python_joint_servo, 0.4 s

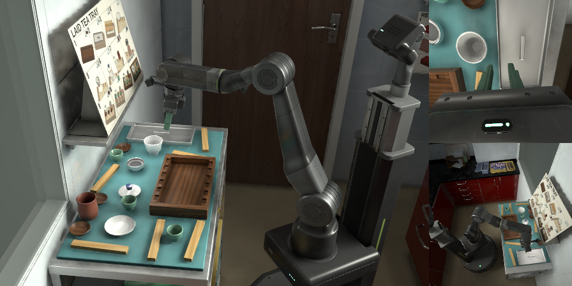R joints 53 33 61 4 77 -26, 369 -498 99, 16 -9 -98, -48 -88 0, 29. Torso joints 247. Base. Camera 884 890 927, -39 -76 -52, -90 44 2
arm.servo_j([0.931, 0.568, 1.064, 0.075, 1.339, -0.446])
arm.gripper.move(0.029)
torso.move(0.247)
base.move(0.000, 0.000, 0.000)

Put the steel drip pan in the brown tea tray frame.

arm.servo_j([0.997, 0.695, 0.923, 0.094, 1.338, -0.469])
